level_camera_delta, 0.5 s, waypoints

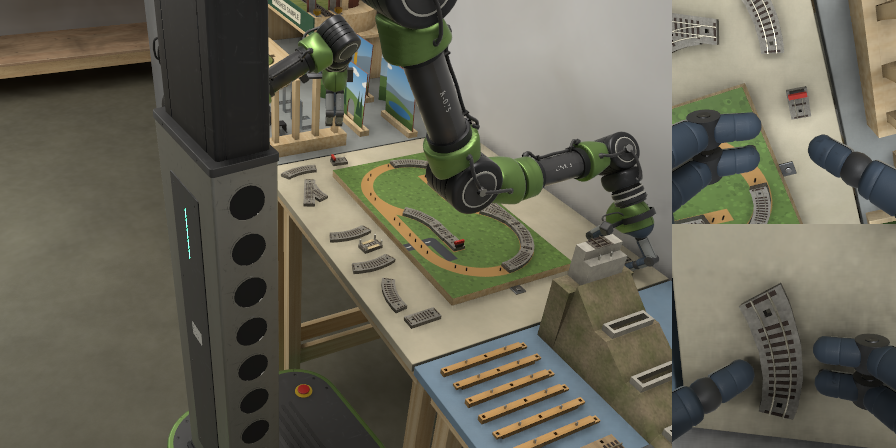R 602 806 1093, 1 100 -2, -63 2 78, 35, tips 0 -27 129, 12 25 131, -12 26 131. L 21 688 1475, 0 100 0, -5 0 100, 28, tips 0 23 130, 12 -22 131, -12 -22 131. Base. Camera 1663, 2 55 83, 100 -4 0

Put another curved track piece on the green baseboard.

R500501500500500500486t500508500i500492500m500492500 L500500500500500500501t500500500i500500500m500500500 B500500501
